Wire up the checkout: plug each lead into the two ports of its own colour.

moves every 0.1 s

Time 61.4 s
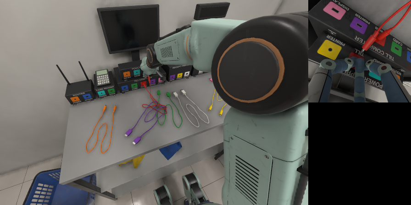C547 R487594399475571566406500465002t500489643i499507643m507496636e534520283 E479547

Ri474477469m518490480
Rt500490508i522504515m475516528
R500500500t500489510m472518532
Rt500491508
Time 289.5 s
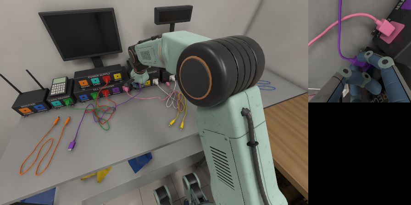C547 R477612390488593536466462586023t500528600i514494644m487494643e524530295 E479547

R497503507
R497502507
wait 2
R496502506
hold
R496500506
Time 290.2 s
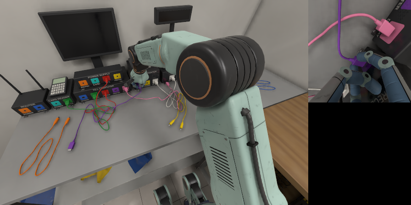C547 R476612389488593536467463587023t500528601i514494644m487494643e524530295 E479547

R497499507
R498501507
R499503507
R498505507
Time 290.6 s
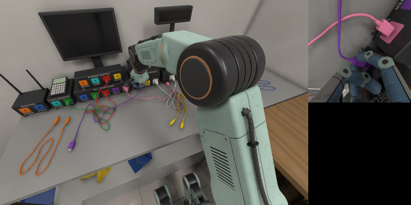C547 R477612390488593536466462586023t500528601i514494644m487494643e524530295 E479547

R497506507
R496504506
R495501506
R496499507
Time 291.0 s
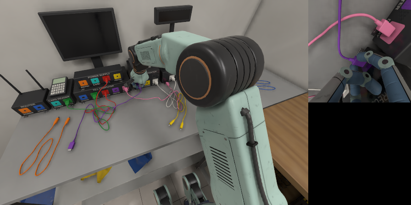C547 R476612389488593535467463587023t500528601i514494644m487494643e524530295 E479547

R497498507
R498500507
R499503508
R498504507
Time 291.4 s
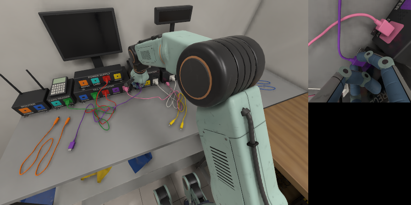C547 R477612390488593536466462586023t500528601i514494644m487494643e524530295 E479547

R497504507
hold
R497502507
hold
hold
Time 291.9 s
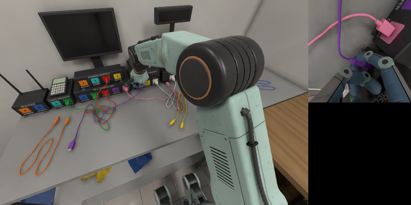C547 R477612390488593536466463586023t500528601i514494644m487494643e524530295 E479547

R498502505496500499500
R499502502494500498500
R500502500492500497500
R501502498491500496500
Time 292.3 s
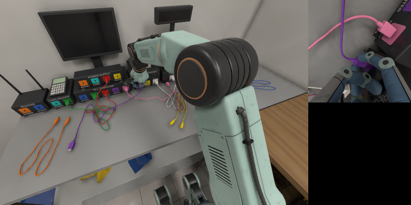C547 R477612388490595529466470589022t500529600i514498645m486498644e523531296 E479547

R501501496492499497500
R501500494494499498500t500499502
R503500491496500498500t500497500i476497487m524499488
R504500489t500499499m524498487
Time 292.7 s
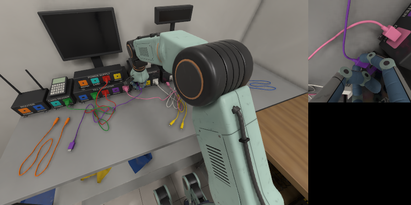C547 R478612385493597522465477591021t500528603i514501646m486500645e523532297 E479547

R504500489
R504500490499500500500
R503500494
R501500498
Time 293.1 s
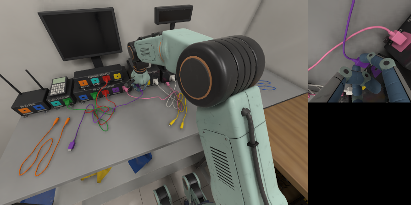C547 R480612381493597521465478591021t500528602i514501646m486500645e524530294 E479547

hold
hold
R501499496500503500500
R502498491500507500500
R500495482499514500500
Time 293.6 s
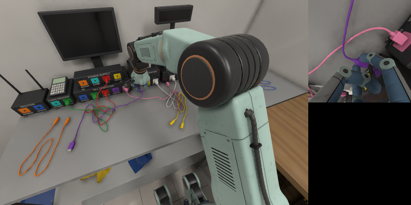C547 R480612379494597522469477592021t500528602i514501646m486500645e525528293 E479547

R496494474499521500500
R489495471499525500500
R482497470498527500500
R478500472498528500500
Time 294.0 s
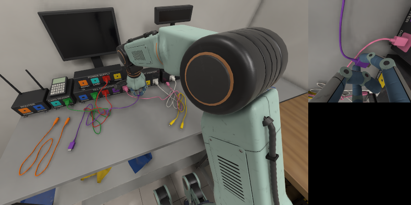C547 R476610368501598521503479598021t500528602i514500646m486500645e524525287 E479547

R477504475498527501500
R483510483498522501500
R490513489499517501500
R496512495499511500500
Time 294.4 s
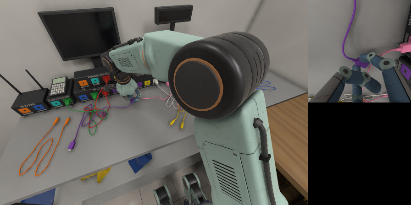C547 R469613359506598517536482592021t500528602i514500646m486500645e520526286 E479547

R499509499499506500500
R500505501500503501500
R500501500
R500499500500500500500
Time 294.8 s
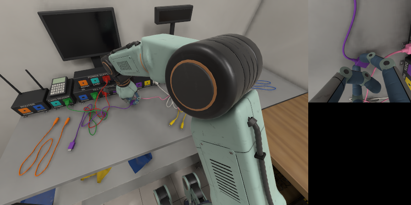C547 R468616359507598516541482589021t500528602i514500646m486500645e519527287 E479547

R500500500
hold
R500502500
R500503500
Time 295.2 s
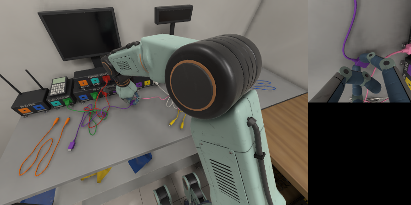C547 R468616359507598516541482590021t500528602i514500646m486500645e519527287 E479547

R500505500
R500505500
R500505500
R500504500
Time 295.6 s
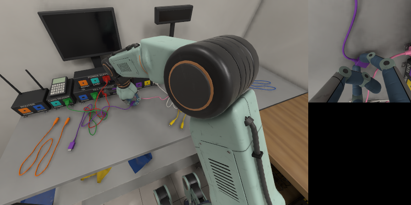C547 R468618359507598516541482590021t500528602i514500646m486500645e518528288 E479547

R500505500
R500505500
R500505500
R500500500
